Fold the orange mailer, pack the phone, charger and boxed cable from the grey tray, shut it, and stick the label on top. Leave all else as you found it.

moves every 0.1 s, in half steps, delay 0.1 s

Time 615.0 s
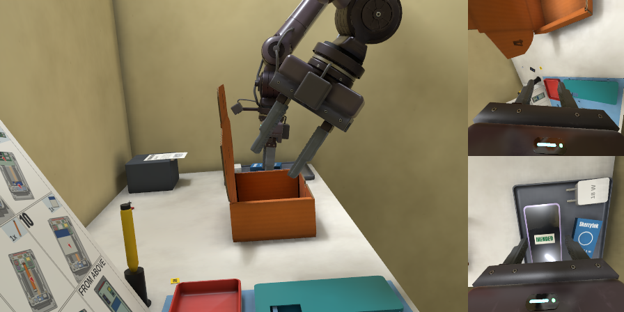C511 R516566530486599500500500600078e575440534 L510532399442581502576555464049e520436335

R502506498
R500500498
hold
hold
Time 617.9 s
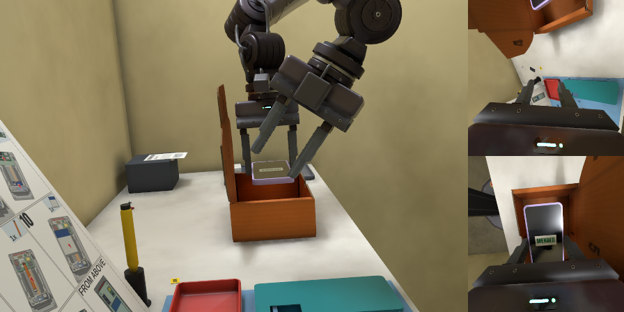C511 R513548453500599486400500503070e555452519 L510532399442581502576555464049e520436335

R502526500
R502554500
R504566498
R502566498
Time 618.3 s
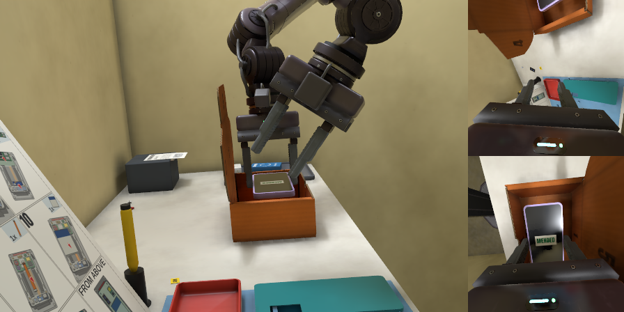C511 R513556453500599486400500503070e556454517 L510532399442581502576555464049e520436335

R502556498e491516477
R502540500
R500520500502500502500
R504510498502500500510
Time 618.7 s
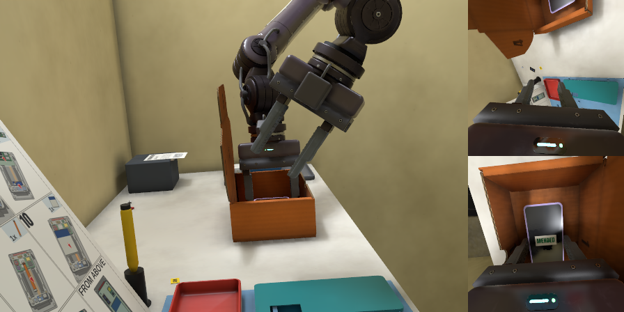C511 R513567453500599486400500503070e555458512 L510532399442581502576555464049e520436335

R502502498500500500500
hold
hold
hold
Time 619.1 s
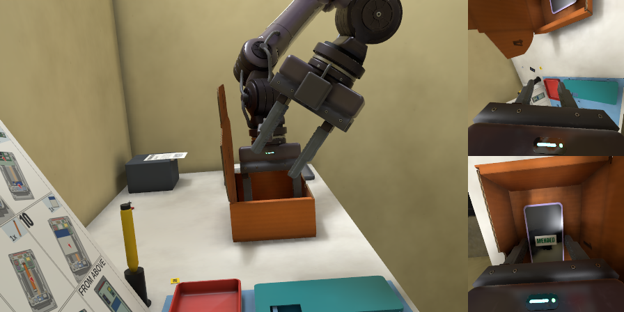C511 R513568453500599486400500503080e555459512 L510532399442581502576555464049e520436335

hold
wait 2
R502458498
R502416500500502500497
R503396510500512502500
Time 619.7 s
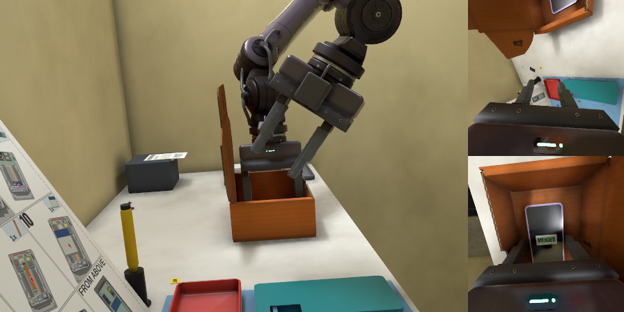C511 R513565453500599486400500503080e555458513 L510532399442581502576555464049e520436335

R507398525500526502500
R511432556498554502495
R516474583496582503490
R518494597495594505500
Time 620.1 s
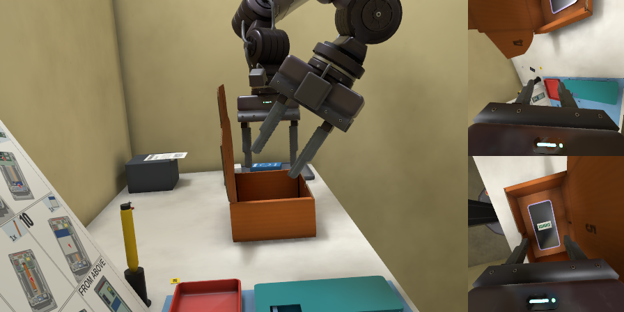C511 R514545459495599486403498526072e561449524 L510532399442581502576555464049e520436335

R518498599495594507495
R517500595495594507500
R517500595495594505495
R513500594495594505500
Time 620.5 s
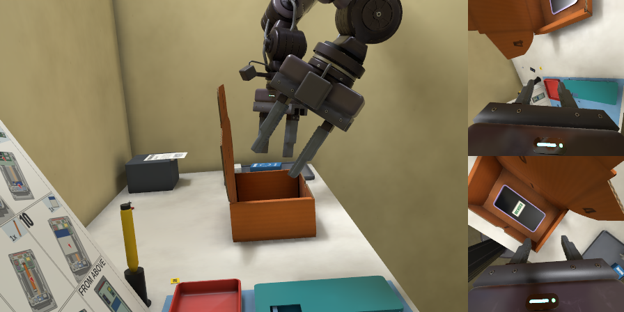C511 R518545481481598491445497584062e576437535 L511532399442581502575555464049e520436335

R506502597497596506500
R494504602499596506500e507476509
R481506604501594508500
R465510609503592506500
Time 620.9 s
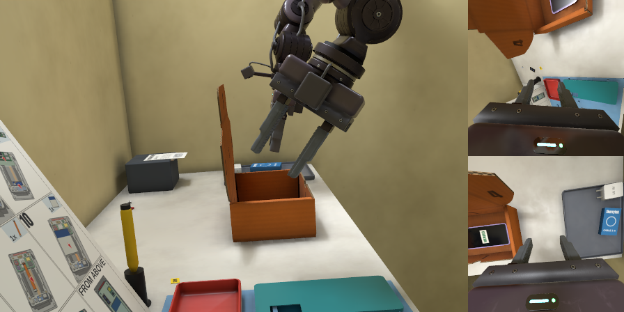C511 R518546504475597505516498599057e581429539 L510532399442581502576555464049e520436335

R454512609503590504497
R447512606503588504497
R447512606505586505497
R449510603505584505497
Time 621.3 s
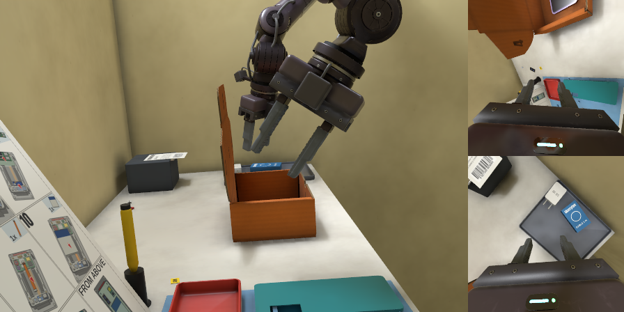C511 R508549528482595523575499566057e578436536 L510532399442581502576555464049e520436335

R454510593505578505497
R465508574504564502500
R475504553504546502500
R486500529504524502500
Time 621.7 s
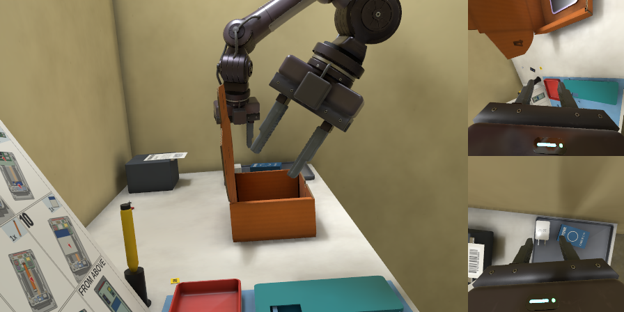C511 R497551549496594533599500513054e567447527 L510532399442581502576555464049e520436335

R497498508502508500500
R502496498
hold
hold
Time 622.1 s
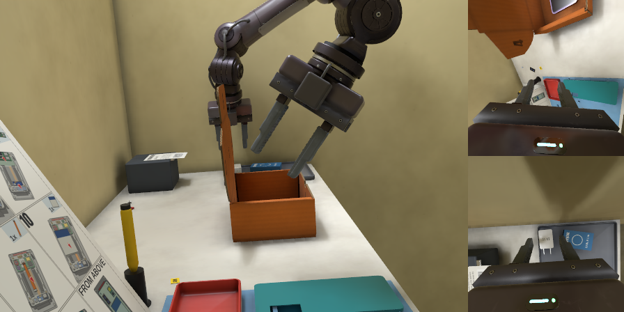C511 R495552553500594534600500501054e563449525 L510532399442581502576555464049e520436335

hold
R500526498500498500500
R500552498e471520472
R500554496
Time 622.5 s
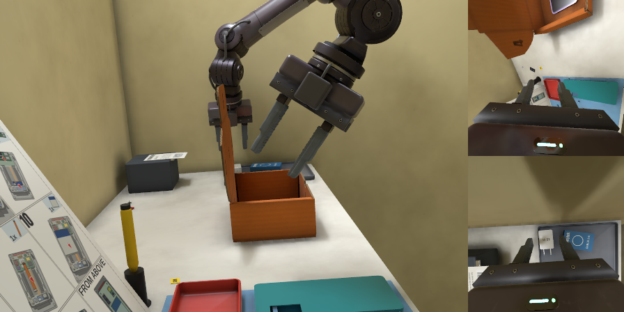C511 R495554553499594534600500502054e562450524 L510532399442581502576555464049e520436335

R498540498
R502526496500498500500
R502512496
hold
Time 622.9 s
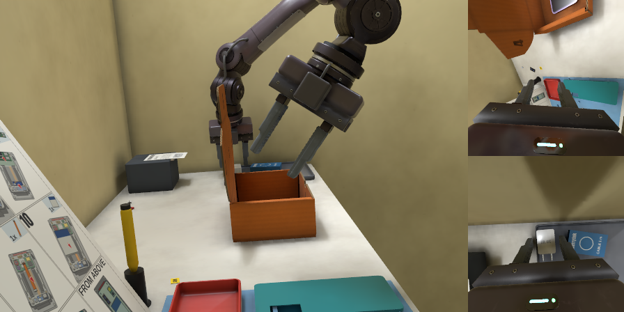C511 R495564553500594534600499503054e557454518 L510532399442581502576555464049e520436335

hold
R502496498500500502475
hold
hold
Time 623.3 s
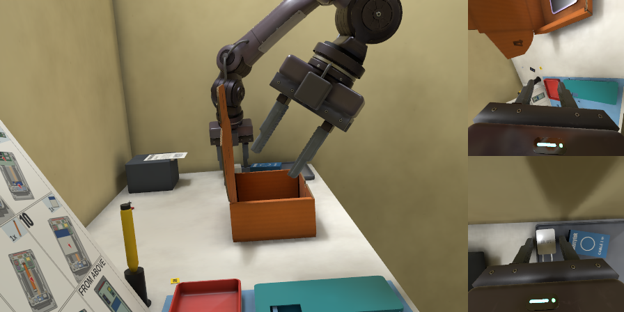C511 R495565553499594534600500503054e557455518 L510532399442581502576555464049e520436335

hold
hold
hold
hold
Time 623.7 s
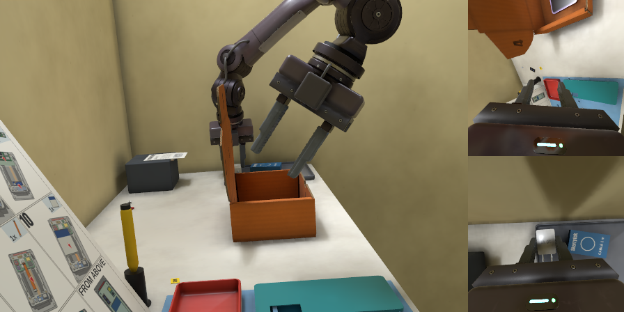C511 R495565553499594534600500503037e558455518 L510532399442581502576555464049e520436335

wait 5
R502496496
hold
hold
hold
R502472498
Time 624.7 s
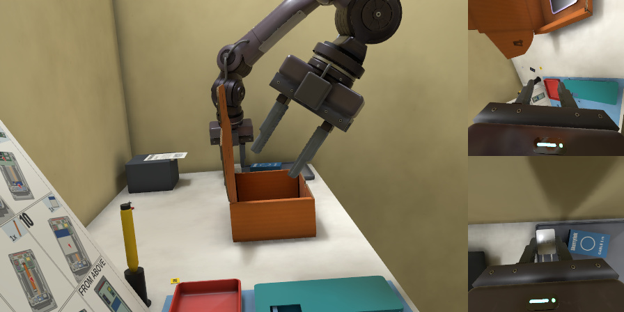C511 R495565553499594534600500503037e558455518 L510532399442581502576555464049e520436335

R502444496
R505420495
R510408487500496500500
R523424459500480498500
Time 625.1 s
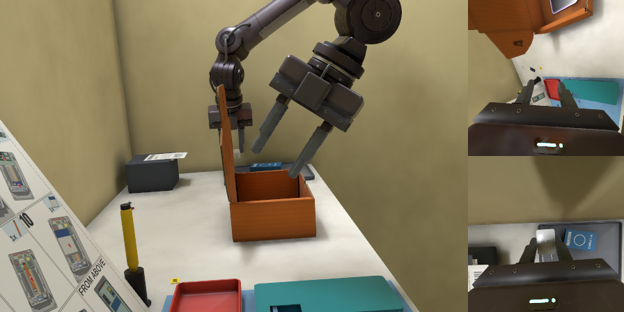C511 R495552552498594534600501504037e563450524 L510532399442581502576555464049e520436335

R539452424500464498500e548456540
R552478404500454500500
R557492396500452500500
R557498392500450500500
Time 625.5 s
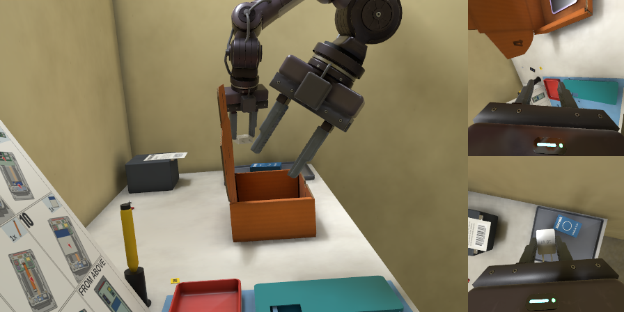C511 R504543536489594533595500532037e573440533 L510532399442581502576555464049e520436335

R553500394500450500500
R551500395500450500500
R547498395500450500500
R534500389500446500500
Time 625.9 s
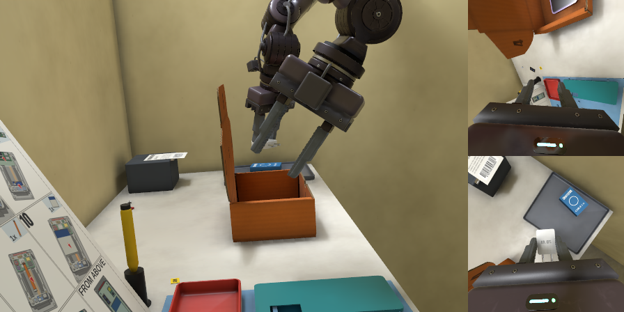C511 R515543512477594527576500565037e580434537 L510532399442581502576555464049e520436335

R518502385500444500500
R500502385500442500500
R486504387500442500500e476538481
R481504393500444500500
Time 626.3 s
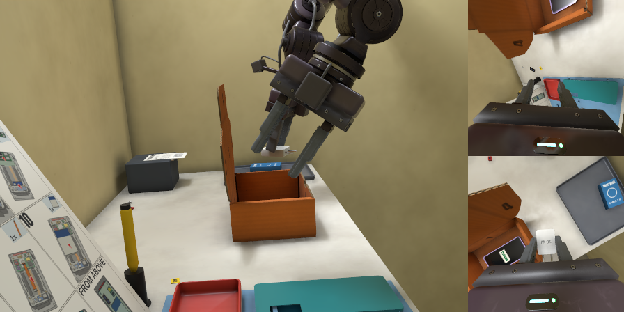C511 R518544487468594514541500591037e580438535 L510532399442581502576555464049e520436335

R482504401500450500500
R488502420500460500500
R491500442500470500500
R496500469500482500500
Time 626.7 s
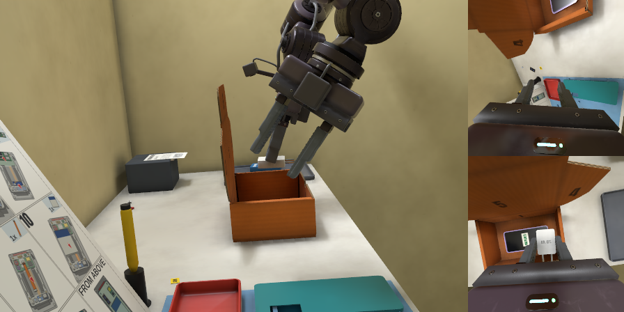C511 R514545468465594503507500600037e575447530 L510532399442581502576555464049e520436335

hold
R502498498
R502498498
hold
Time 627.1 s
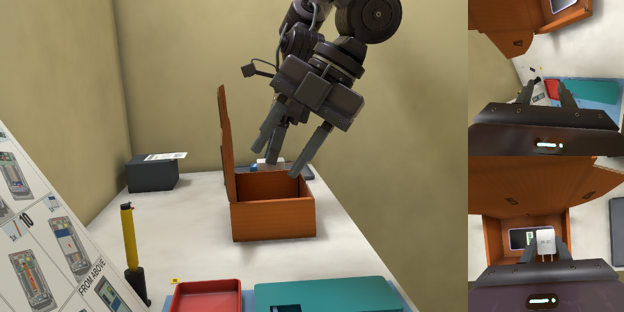C511 R513545465466594501502500600037e574448529 L510532399442581502576555464049e520436335

hold
R502500498
hold
R502500498
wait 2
R500522498
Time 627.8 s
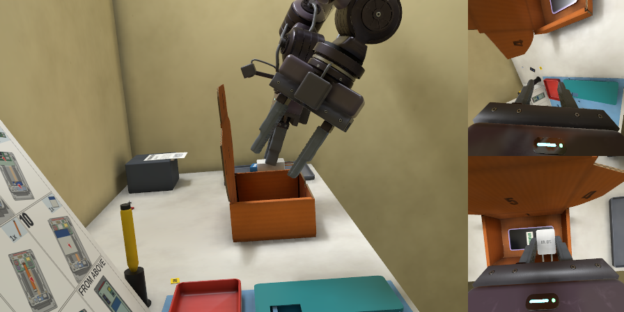C511 R513545465466594501502500600037e574448529 L510532399442581502576555464049e520436335

R500546498
R502556498498500500500
R500556500
R502548498
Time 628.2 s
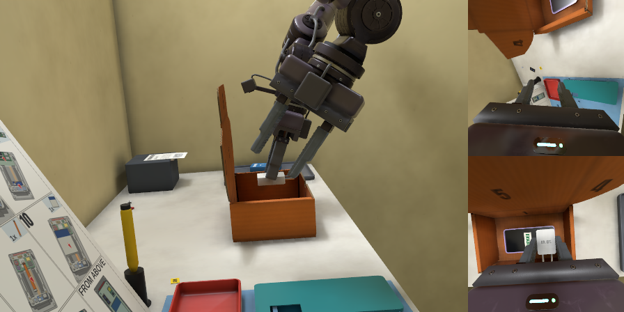C511 R513554465466594500502500600037e573452526 L510532399442581502576555464049e520436335

R502536498
R502520498e489508491
R502508498502500500513
hold
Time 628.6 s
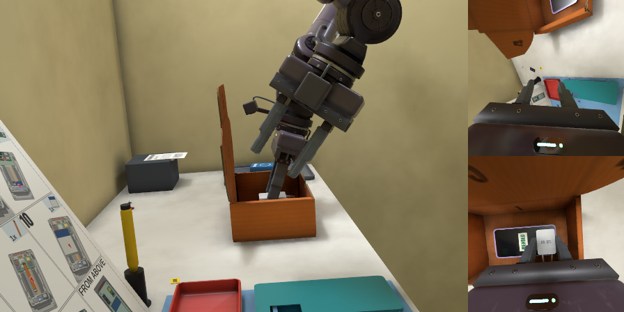C511 R513562465466594500502501600037e572455524 L510532399442581502576555464049e520436335

hold
hold
hold
hold
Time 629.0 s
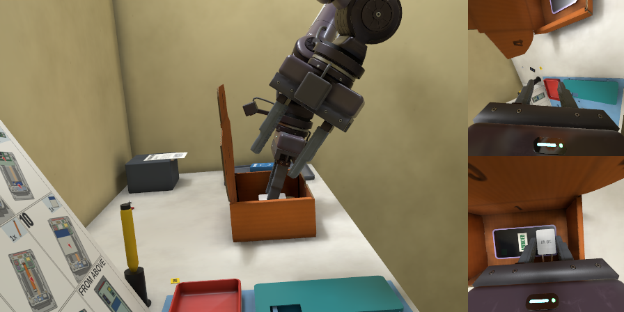C511 R513563465466594501502500600046e572455523 L510532399442581502576555464049e520436335

hold
hold
R502462498
R502426502500504500508
R507416523500516500500
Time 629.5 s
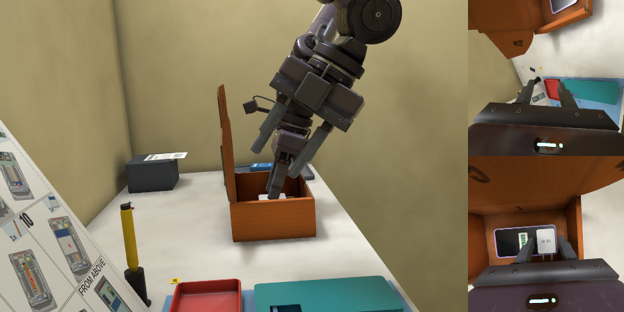C511 R513560465466594501502500600050e572454525 L510532399442581502576555464049e520436335

R513426546500534500525
R519456575500556500500
R522486599500574498528e520474519
R523500610500580498500
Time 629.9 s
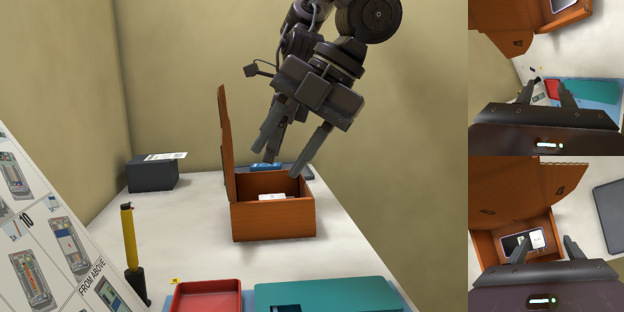C511 R515545475467594509528500596075e577446531 L510532399442581502576555464049e520436335

R523502612502580500512
R519504611502576500500
R513506610500570500500
R505510611500562500500
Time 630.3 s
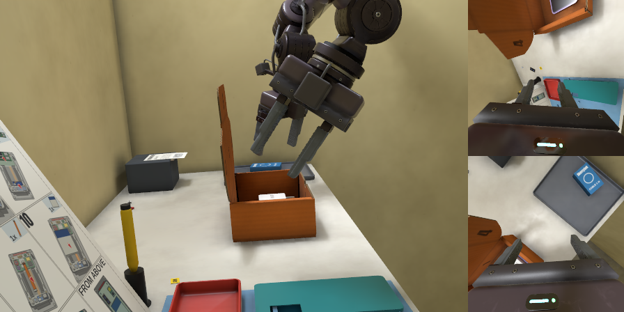C511 R519545500478594526577500563101e581442534 L510532399442581502576555464049e520436335

R499514609500558500500e494500501
R495514608500554500500e497514494
R491512608502552500500e508534483
R496514602502550500500e511550473
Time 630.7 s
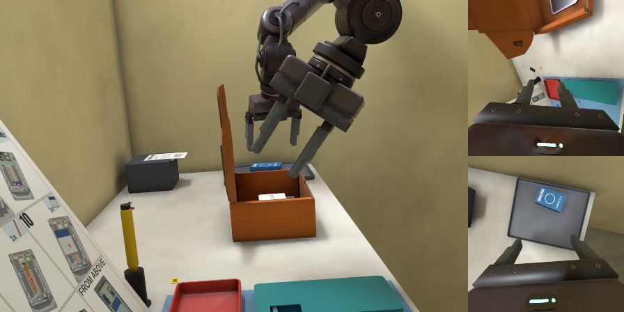C511 R518548526492594533597500522101e582442534 L510532399442581502576555464049e520436335

R499512593500544500500e504552468
R499510574500536500500e495544471
R499506554502526500500e489532476
R499502528502514500500e490518487
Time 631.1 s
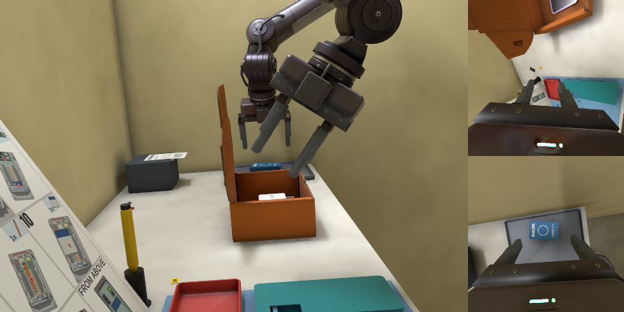C511 R517552546504594533599500488101e583451528 L510532399442581502576555464049e520436335

hold
hold
hold
hold
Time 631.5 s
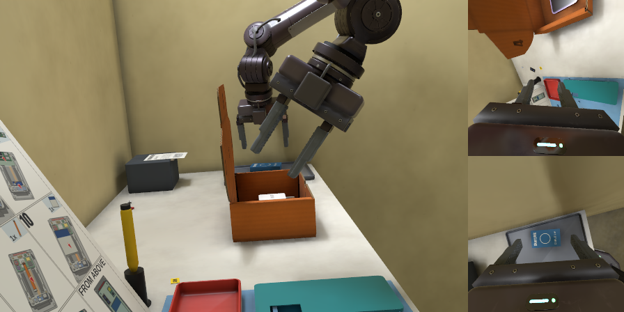C511 R517552550507594533598500482101e582453527 L510532399442581502576555464049e520436335

hold
R500518500e495516487
R498538500e493530475
R498548498500502500500e491534471
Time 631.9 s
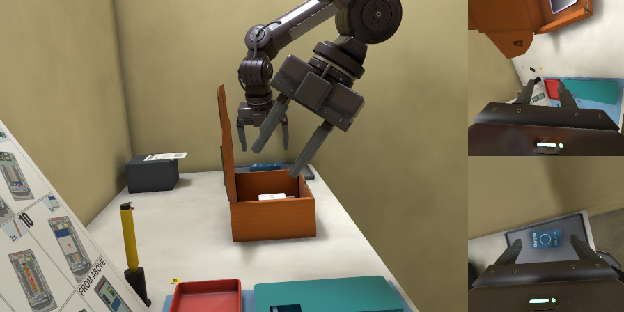C511 R517556550507594533598500482101e582455526 L510532399442581502576555464049e520436335

R500548500e489530472
R502540498e489520478
R502530498502500502495
R502514498
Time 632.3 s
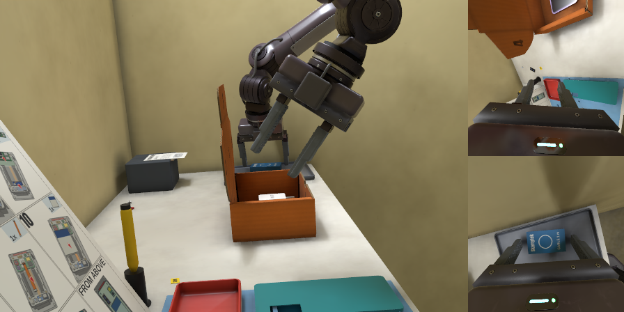C511 R516566551507594533598500481101e580461520 L510532399442581502576555464049e520436335

hold
hold
R502498498
R500498498500500500495
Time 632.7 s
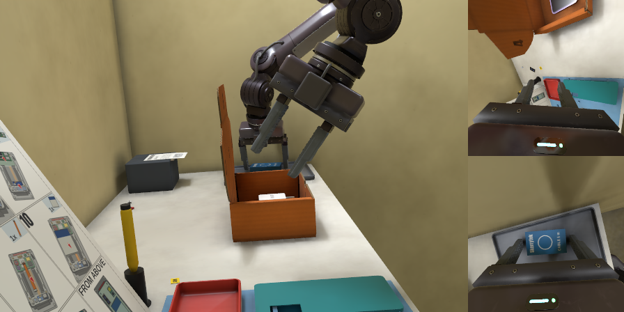C511 R516567551506594534598500481096e580461520 L510532399442581502576555464049e520436335

hold
R502498498500500500495
hold
R502496498500500500495
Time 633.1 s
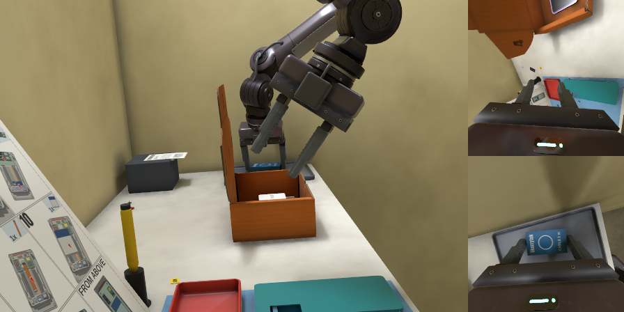C511 R516567551506594534598500481086e580462519 L510532399442581502576555464049e520436335

hold
R502498498500500500495
R502498498
hold
R502492498
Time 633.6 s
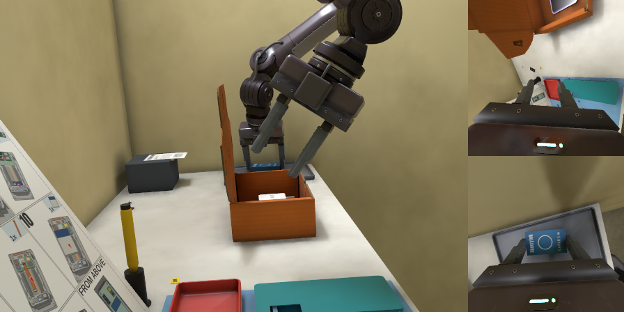C511 R516567551506594534598500481080e580462519 L510532399442581502576555464049e520436335

R502468496500500500495
R502438496e523492511
R504412486500494500500e540502501
R506400470500484500500e550516484
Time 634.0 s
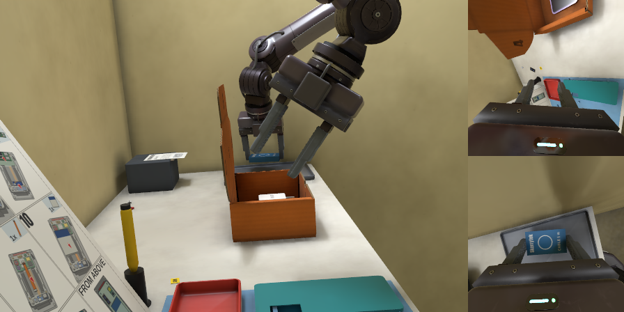C511 R516558550506594533598500482079e583460521 L510532399442581502576555464049e520436335

R510428437502462500500e554506490
R512466399502442498500
R511490376500430498500
R510498372500428500500
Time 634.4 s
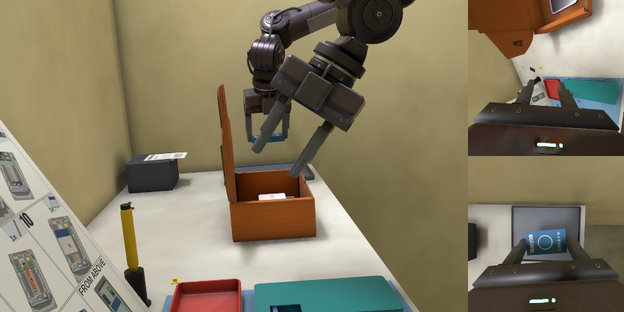C511 R518545533495594534599500516079e596460521 L511532399442581502576555464049e520436335

R510500372498430500500e508458533
R510498372498430500500
R503500373498436500500
R497502373500442500500
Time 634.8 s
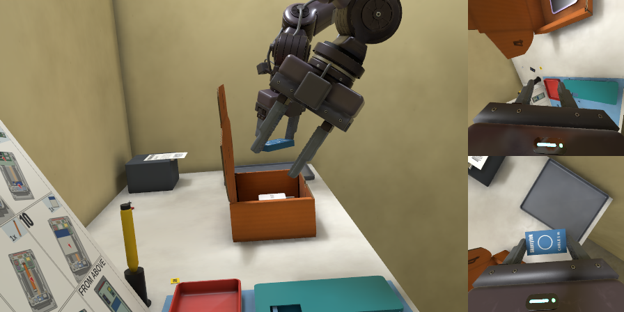C511 R520545505478594526576500565079e599451527 L510532399442581502576555464049e520436335

R489500374500446502500
R485502375498450502500
R483502377498452500500e459534477
R483502377500452500500
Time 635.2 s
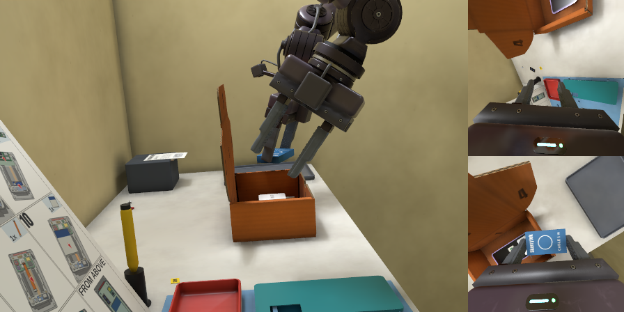C511 R517546478469594515545500589079e593455525 L510532399442581502576555464049e520436335

R484502381500452500500
R487502390500456500500
R489502410500466502500
R492502433500474502500
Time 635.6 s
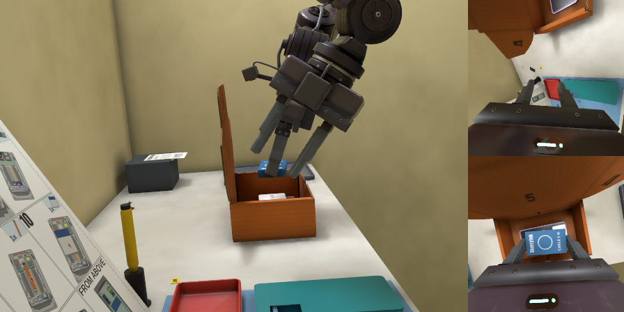C511 R513546453466594504512500599079e584463518 L510532399442581502576555464049e520436335

R496500463500486500500
hold
R502498498498500500500
hold
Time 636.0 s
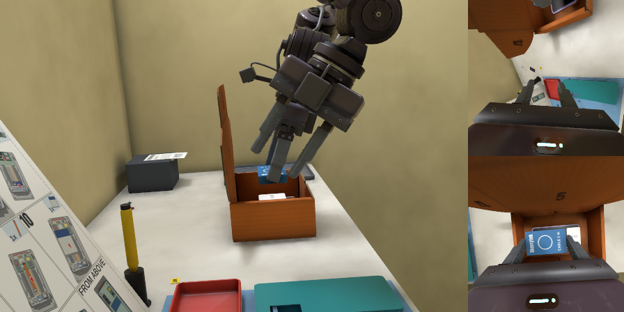C511 R512547446466594501503500600079e580466515 L510532399442581502576555464049e520436335

hold
R502524500
R502548500502500500500e479502493
R502558500
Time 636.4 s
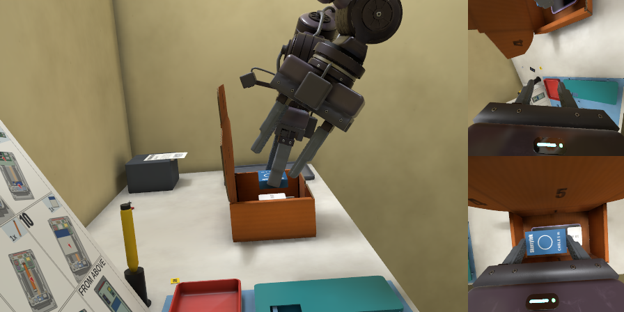C511 R513551446466594501503500600079e580466514 L510532399442581502576555464049e520436335

R500558500
R502550498
R502536498
R504520500
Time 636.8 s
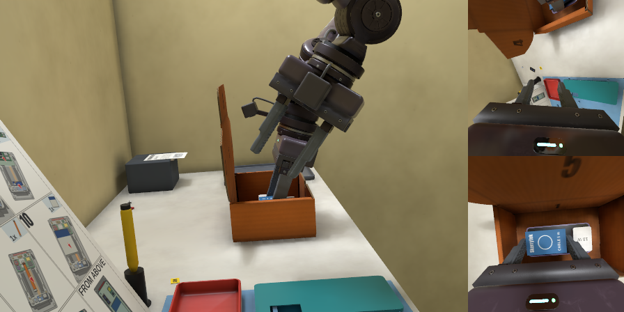C511 R512563446466594501503499600079e576468511 L510532399442581502576555464049e520436335

R504508500500500500512
hold
R502500498
hold
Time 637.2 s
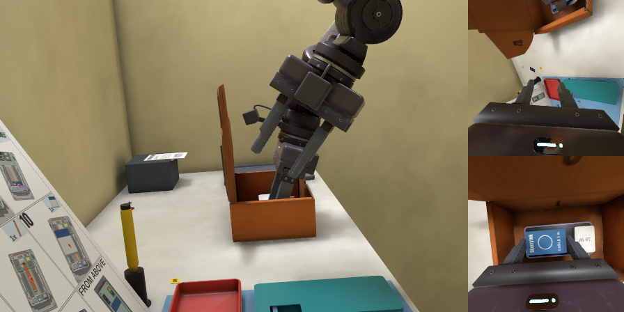C511 R512565446466594501503500600086e576468510 L510532399442581502576555464049e520436335

hold
hold
R502458498
R504416500500498502496
R510394513505488505500e513466544
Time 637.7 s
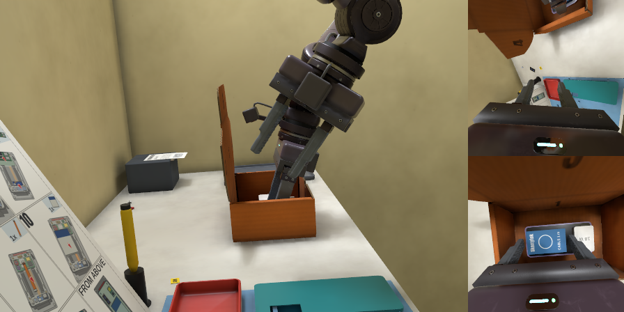C511 R512561446466594501503500600091e576468512 L510532399442581502576555464049e520436335

R519390526511476509486e505446559
R529406546518458516500e495414578
R541428559525444523500
R535436563529436526500
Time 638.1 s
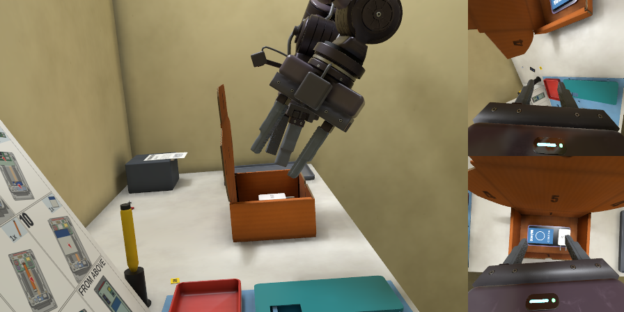C511 R516539452459591501484492598077e578455525 L510532399442581502576555464049e520436335

R519436559531432528500
R502434549533426530508
R482434536534420532500
R467436526536420535517
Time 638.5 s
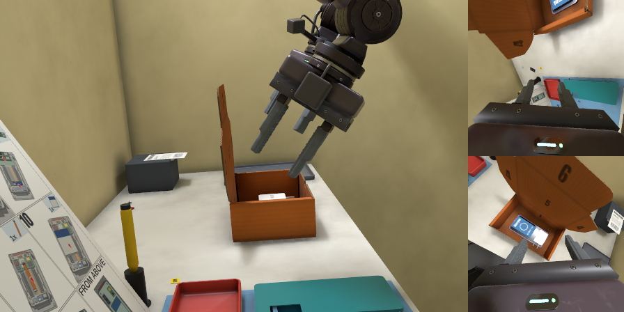C511 R520525465442581494443464574077e580432538 L510532399442581502576555464049e520436335

R459440519534422532500
R460446511531430528513
R467456508523444523500
R477470505516462516500
